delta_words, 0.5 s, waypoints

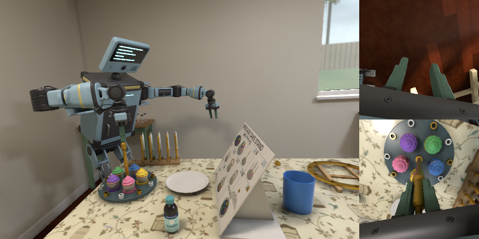R -273 232 832, 0 100 0, -34 0 94, 15. L 283 318 1663, 12 99 2, 78 -8 -62, 40. Base. Camera 470, -1 19 98, 100 6 0

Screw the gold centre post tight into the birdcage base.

R right 0 open 15 B500500500
